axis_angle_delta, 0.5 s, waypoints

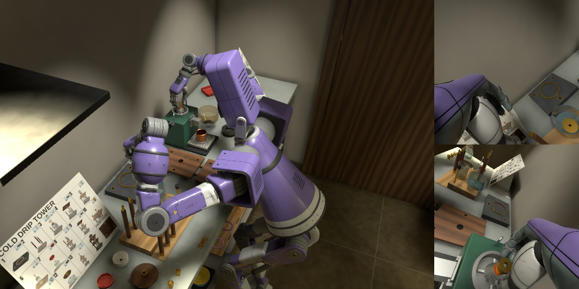R 575 -345 230, 0 0 -100, 30 95 0, 28, tips 15 25 125, 24 68 125, 6 69 125, -10 40 66. L 418 250 385, 0 0 -100, -99 15 0, 43, tips 15 -18 124, 24 -75 126, 6 -76 125, -10 -40 66. Base. Camera -245 1096 1313, 30 -71 -64, -92 -40 1

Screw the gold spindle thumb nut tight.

right position: 0.0 0.2 0.0; rotation: 0.04 0.01 1.00 11.5; gripper: 2.7; thumb: 0.0 0.0 0.0; index: 0.0 -0.1 0.0; middle: 0.0 -0.1 0.0; ring: 0.0 0.0 0.0
left position: 0.0 0.0 0.0; rotation: 0.88 -0.07 -0.47 0.1; gripper: 4.2; thumb: 0.0 -0.1 0.0; index: 0.0 0.1 0.0; ring: 0.0 0.0 0.0
base: -0.1 -0.1 0.0
